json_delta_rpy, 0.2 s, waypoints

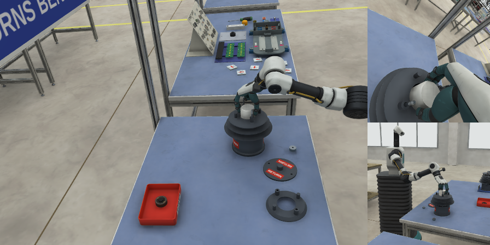R 518 -616 185, -2 -1 -100, 68 -73 -1, 51, tips 16 12 125, 24 78 125, 7 79 126, -10 43 56, -22 42 51. Base. Camera 885 477 923, -8 -83 -56, -98 17 -12

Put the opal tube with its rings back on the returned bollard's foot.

{"arm": {"position": {"x": -0.9, "y": -0.3, "z": -2.4}, "rotation": {"roll": -0.1, "pitch": 0.0, "yaw": 0.0}, "grip": 0.38, "thumb": {"thumb_x": 1.3, "thumb_y": 27.1, "thumb_z": -5.0}, "index": {"index_x": -1.6, "index_y": -13.7, "index_z": -2.2}, "middle": {"middle_x": -0.7, "middle_y": -14.0, "middle_z": -3.4}, "ring": {"ring_x": -0.1, "ring_y": -0.7, "ring_z": 0.1}, "little": {"little_x": 0.3, "little_y": 0.0, "little_z": -0.1}}, "base": {"forward": 0.1, "left": -0.2, "turn_left": 0.0}}
